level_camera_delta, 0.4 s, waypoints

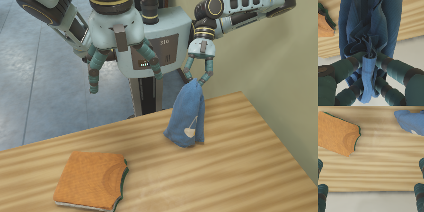R -66 250 268, 0 100 0, 95 0 30, 112, tips 19 -66 131, 19 66 131, -19 66 131, -19 -66 131. L 124 411 404, -13 73 -67, 98 0 -18, 2, tips 18 8 132, 19 -10 132, -19 -10 132, -19 9 133. Base. Camera 1567, 1 80 60, 100 -1 0

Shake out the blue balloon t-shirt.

R500500500500500500500 L504540457505499498498t501470480i500542468m500540469r500458467 B500500500
